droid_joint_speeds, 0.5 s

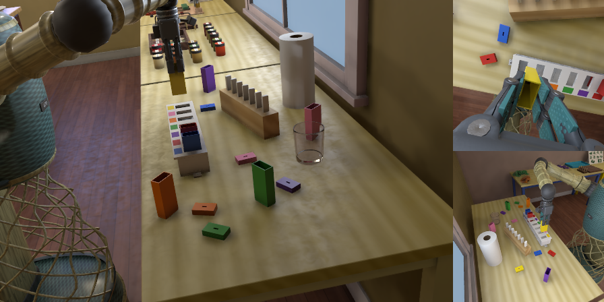R joints 114 27 84 110 111 88 -104, 622 42 203, 0 0 -100, 8 -100 0, 24. Torso joints 554. Camera 802 -1383 604, -3 89 -45, 99 -2 -11

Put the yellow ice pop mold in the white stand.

[-0.08, -0.07, -0.03, -0.01, -0.08, -0.06, -0.06, 0.83, 0.000]
